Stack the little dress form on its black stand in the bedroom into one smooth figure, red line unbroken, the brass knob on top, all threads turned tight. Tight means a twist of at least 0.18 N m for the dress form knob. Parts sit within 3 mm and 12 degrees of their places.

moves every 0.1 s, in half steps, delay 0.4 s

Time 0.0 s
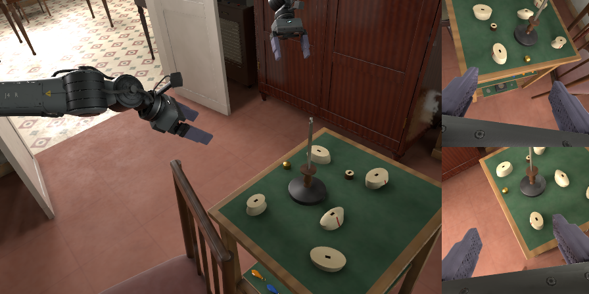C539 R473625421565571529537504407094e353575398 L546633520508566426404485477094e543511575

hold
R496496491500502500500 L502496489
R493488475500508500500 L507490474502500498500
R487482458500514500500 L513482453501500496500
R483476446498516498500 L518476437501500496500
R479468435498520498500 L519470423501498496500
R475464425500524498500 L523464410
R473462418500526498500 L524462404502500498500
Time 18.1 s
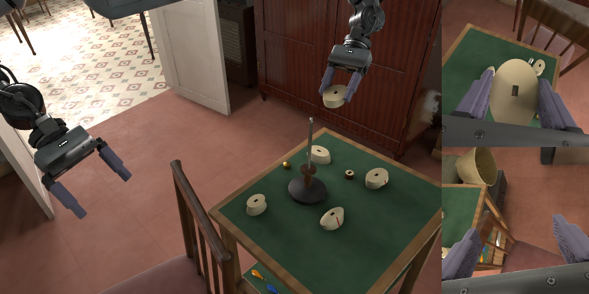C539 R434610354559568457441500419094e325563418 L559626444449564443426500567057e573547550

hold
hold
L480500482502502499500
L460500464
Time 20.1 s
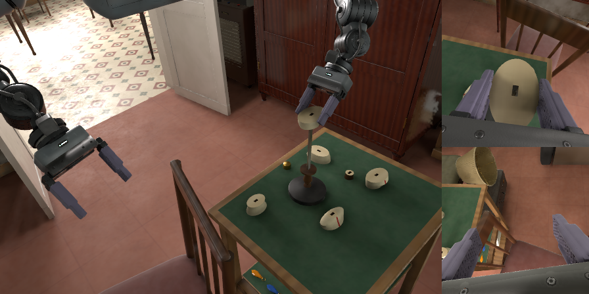C539 R434610354559568457441500419094e325563418 L541635431443564449433500574057e573557536

L500536500
L500556500
L500566500
L498572501
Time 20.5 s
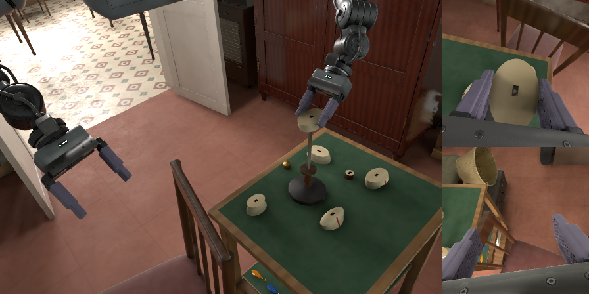C539 R434610354559568457441500419094e325563418 L541636431443564449433500574057e573558535

L500572500
L500572500
L500572500
L500572500
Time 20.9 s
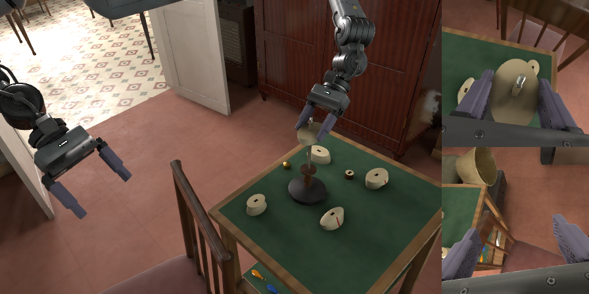C539 R434610354559568457441500419094e325563418 L541651431443564449433500574057e571564531

L500568500
L501552502
L500534500
L502520499
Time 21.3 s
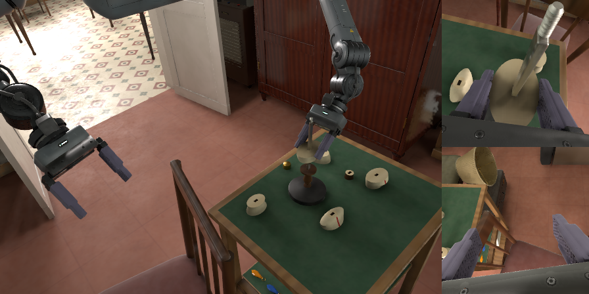C539 R434610354559568456441500419094e325563418 L541669431443564449433500574057e567572524

L500510500
hold
hold
L500502500502500499520
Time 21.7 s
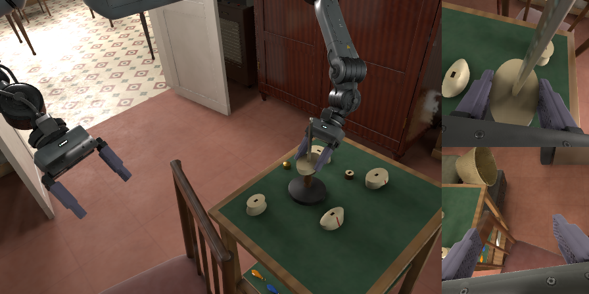C539 R434610354559568457441500419094e325563418 L541676431443564448433500574057e564577521

hold
hold
hold
L501502502500500500500
hold
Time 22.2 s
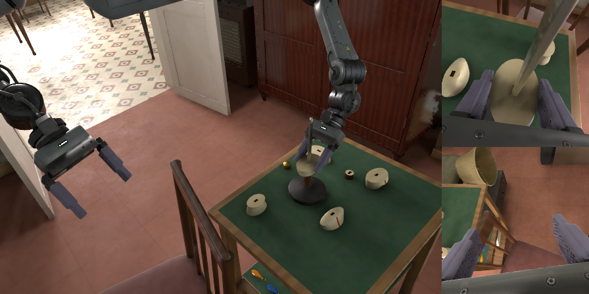C539 R434610354559568457441500419094e325563418 L541676431443564449433500574057e564577520

hold
hold
hold
hold
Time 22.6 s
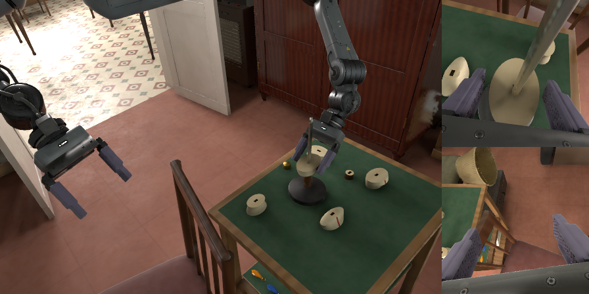C539 R434610354559568457441500419094e325563418 L541676431443564449433500574077e563577520

L513498512
L527496524
L536496531500494500500
L536498531500486500500
L531502531500476500500
L529500525500466500500
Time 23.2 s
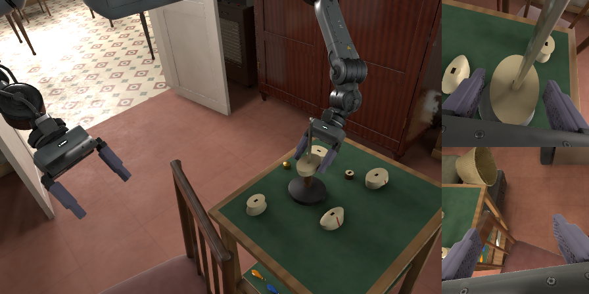C539 R434610354559568457441500419094e325563418 L545675434443564448433500574077e564576522

L523502525502462499500
L519502527502464499500
L517504528499464498500
L514506531499462498500
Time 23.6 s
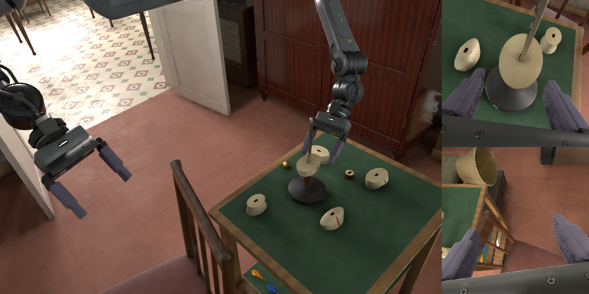C539 R434610354559568457441500419094e325563418 L551676440453565440421500561077e565575533

L510508532500464500500
L508508531500464500500
L507508529502462499500
L504508533502464499500
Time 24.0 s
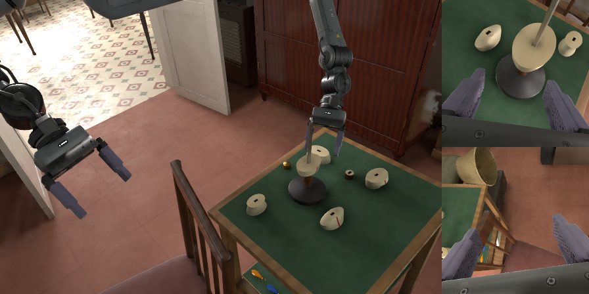C539 R434610354559568457441500419094e325563418 L555676447473566430407500536077e564574546

L502508532500464500500
L500510534500464500500
L499512535500464500500
L500512532502462499500
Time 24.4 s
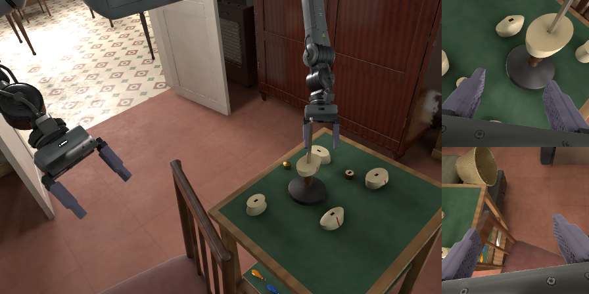C539 R434610354559568457441500419094e325563418 L557678454493566426400500509077e562574554

L500510532502462499500
L500512532500464500500
L498514533500464500500
L500516532502464499500
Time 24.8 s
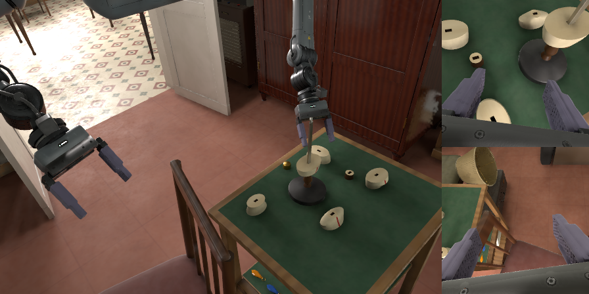C539 R434610354559568457441500419094e325563418 L557681461515567427402500480077e559576559

L500518532503464501500
L503520531500464500500e476530499
L504522522500468500500
L505522513500474500500
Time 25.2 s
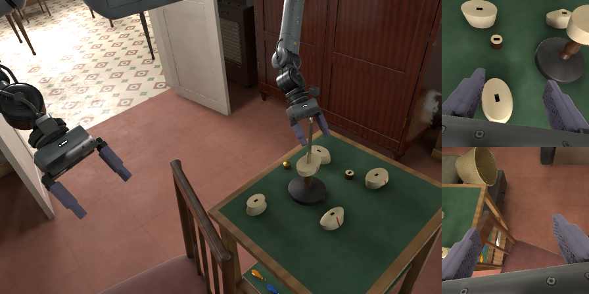C539 R434610354559568457441500419094e325563418 L557684469536568436413500451077e554581562

L507516506500480500500
L505510502502486499500
L502504499
hold
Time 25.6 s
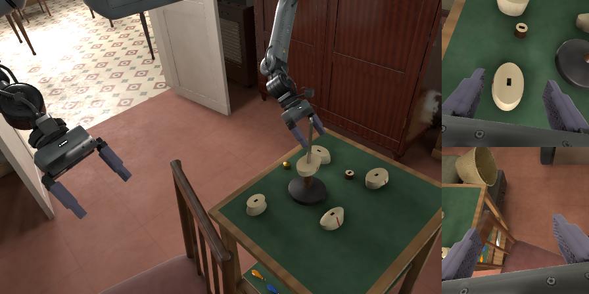C539 R434610354559568457441500419094e325563418 L558688474548568445425499434077e549587561

hold
L507516495
L513532489
L515540483
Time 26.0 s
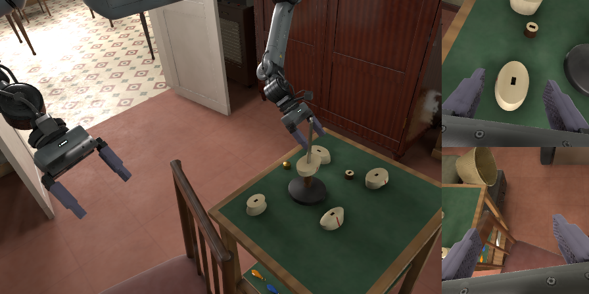C539 R434610354559568457441500419094e325563418 L558689474552568448429500429077e547590560

L515544483
L513536489500502500500
L508526493
hold
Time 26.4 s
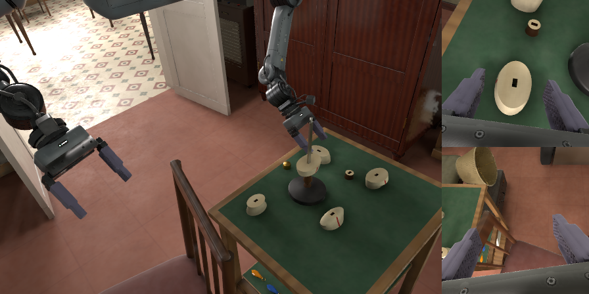C539 R434610354559568457441500419094e325563418 L561695472552568448429500429077e545593557

hold
L500500500500500500467
hold
hold
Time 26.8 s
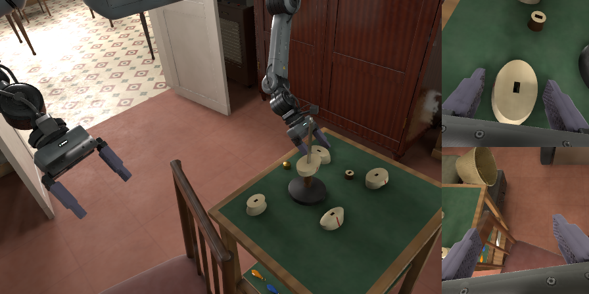C539 R434610354559568457441500419094e325563418 L563701470552568448429500430077e542596554

hold
hold
hold
hold
hold
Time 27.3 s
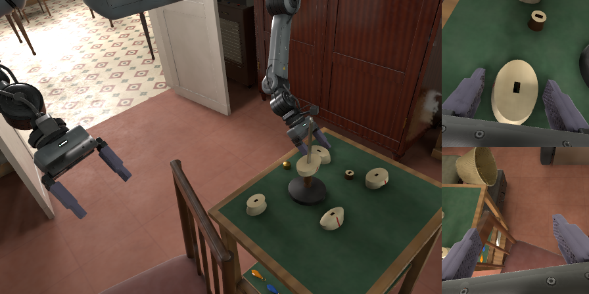C539 R434610354559568457441500419094e325563418 L562701470552568448429500430059e542596554

L500482500
L502464499500502500500
L503456497500510500500
L498452494500520500500
L496448489500528500500
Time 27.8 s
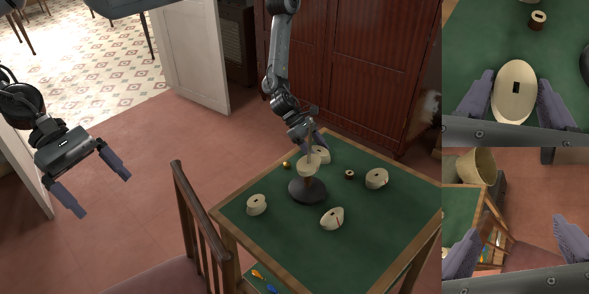C539 R434610354559568457441500419094e325563418 L562701470552568448429500430057e543596554

L497446486500534500500
L497446482498536501500
L497446482501536502500
L497446482501536502500
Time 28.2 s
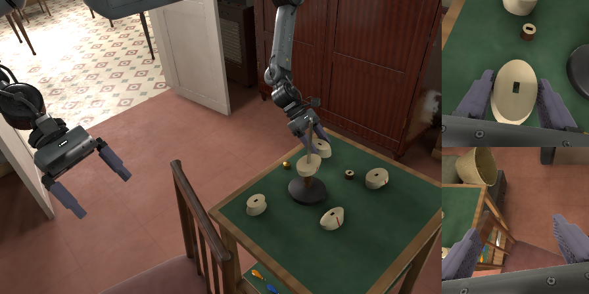C539 R434610354559568457441500419094e325563418 L562691469546568443422501438057e551587559

L498446479500536500500
L496446480500536500500
L495446481500534500500
L496446480498534501500
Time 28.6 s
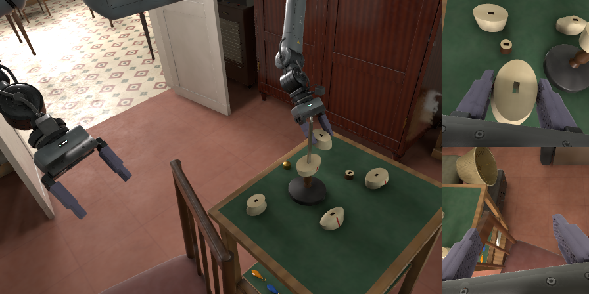C539 R434610354559568457441500419094e325563418 L561679465528568433408500461057e560573561

L496448480498536501500
L498448479500536500500
L498446479500536500500
L496448480501536502500
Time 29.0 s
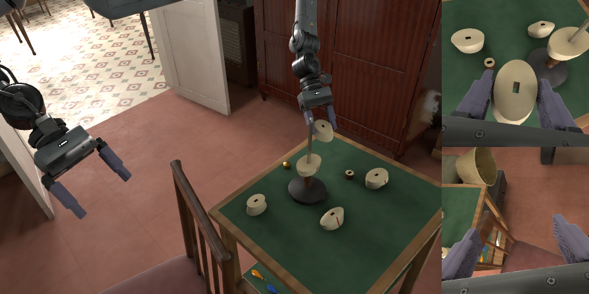C539 R434610354559568457441500419094e325563418 L560665460507568427400500491057e565562562

L496448480501534502500
L496448480500534500500
L497448482500536500500
L497448482500536500500
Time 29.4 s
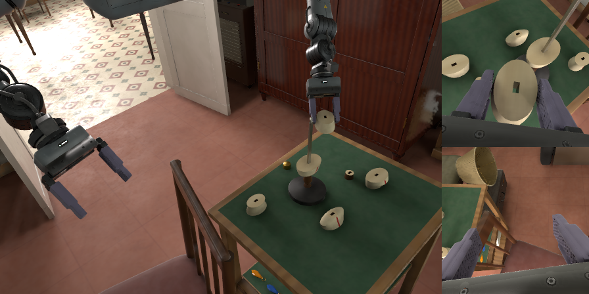C539 R434610354559568457441500419094e325563418 L560653456486568428402500519057e568554561

L495446481500536500500
L494448479500534500500
L494450479500534500500
L493456481500532500500
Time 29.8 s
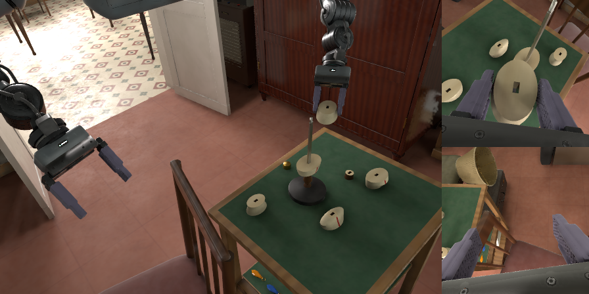C539 R434610354559568457441500419094e325563418 L559643452470568433409500541057e570551559

L492464484500526500500
L493476488500518500500
L494486490503512501500
hold
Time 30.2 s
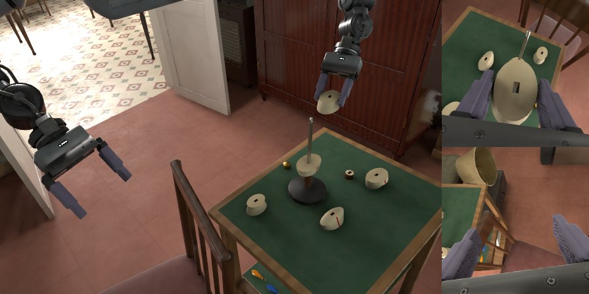C539 R434610354559568457441500419094e325563418 L558632448454568443423501564057e572552553

L497498499500502500500
hold
hold
L485502484
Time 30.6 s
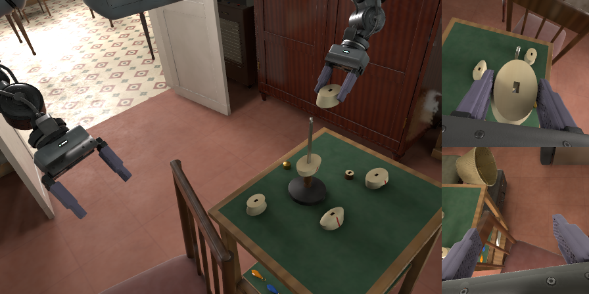C539 R434610354559568457441500419094e325563418 L556627445446568450432500573057e573553548

L469502469
L455500455
L451500452
L457502457
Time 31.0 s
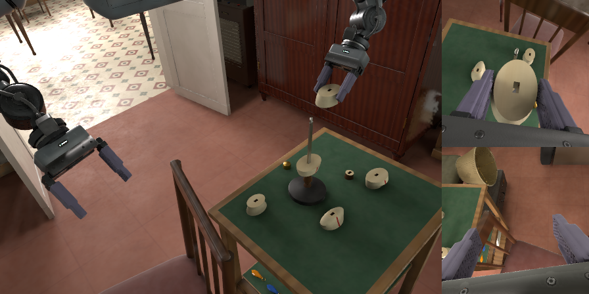C539 R434610354559568457441500419094e325563418 L556627445446568450432500573057e572554547

L468504467
L479508480
L490512491
L497514497
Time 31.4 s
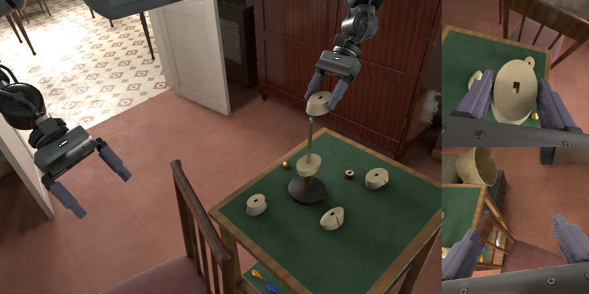C539 R434610354559568456441500419094e325563418 L546627435446568450432500573057e572559541

L500514500
L500516500
L500520500
L500522500
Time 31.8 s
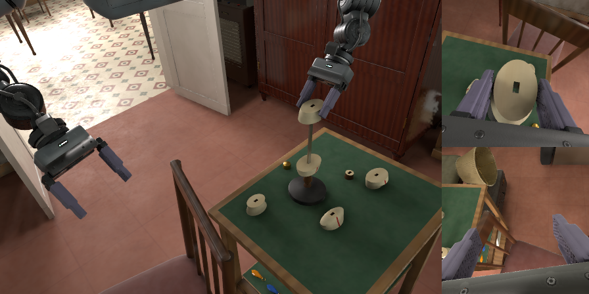C539 R434610354559568457441500419094e325563418 L542630431446568450432500573057e572561538

L500522500
L500516500
hold
hold
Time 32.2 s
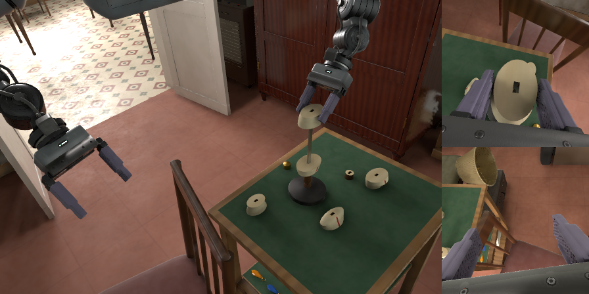C539 R434610354559568457441500419094e325563418 L542634431446568450432500573057e571563537

hold
L500516500
L500536500
L500556500
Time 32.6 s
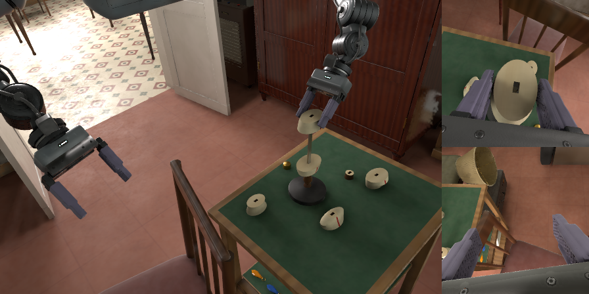C539 R434610354559568457441500419094e325563418 L542636431446568450432500573057e571564537

L500570500
L500576500
L500576500
L500576500
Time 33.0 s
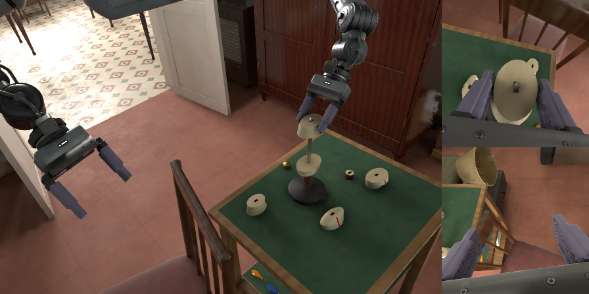C539 R434610354559568457441500419094e325563418 L542644431446568450432500573057e569567535

L500574500
L500556500
L500534500
L503518501
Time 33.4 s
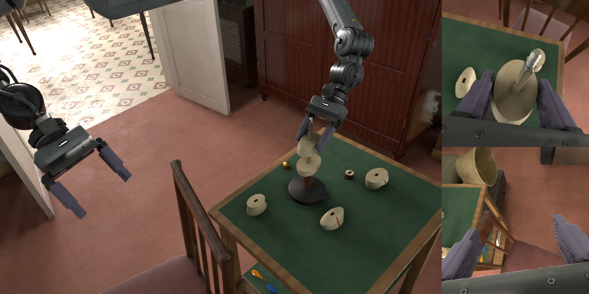C539 R434610354559568457441500419094e325563418 L542663431446568450432500573057e566574530

L500510500
hold
hold
L500502500500502500520
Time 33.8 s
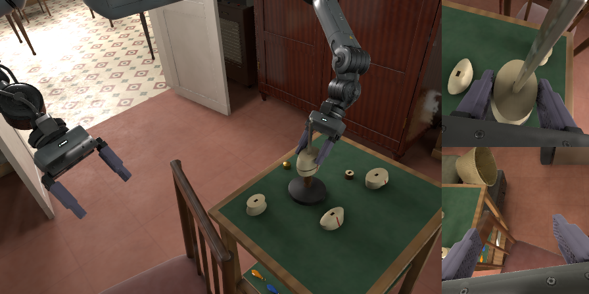C539 R434610354559568457441500419094e325563418 L542670431446568450432500573057e563578526

hold
hold
hold
hold
hold
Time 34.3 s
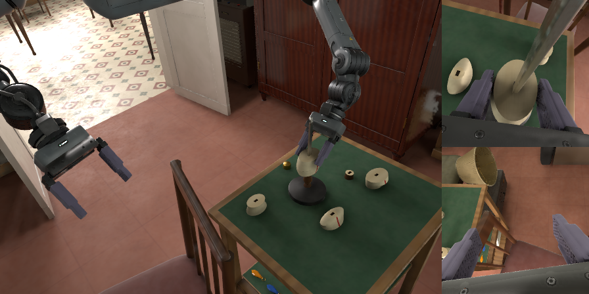C539 R434610354559568457441500419094e325563418 L542670431446568451433500574057e563578526

hold
hold
hold
hold
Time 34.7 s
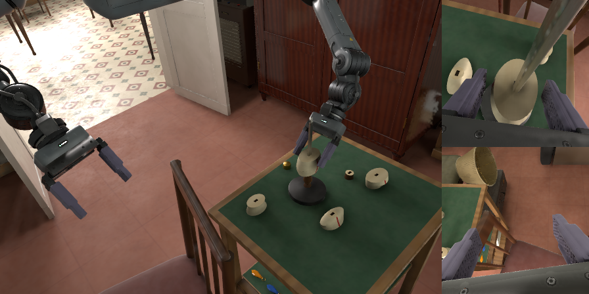C539 R434610354559568457441500419094e325563418 L542670431446568451433500574077e563578526

L513500512
L527498526500498500500
L536498533501492497500
L536498531503486497500
L531500529505476496500
L522500524507468495492
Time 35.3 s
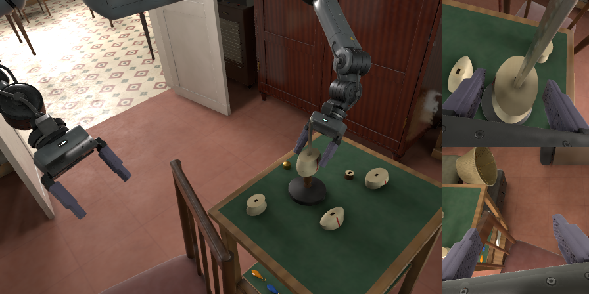C539 R434609354559568457441500419094e325563418 L545670434446568450432500573077e564577528

L509504524507466495500
L500506522507464495500
L490506519509464495500
L482506514509466495500
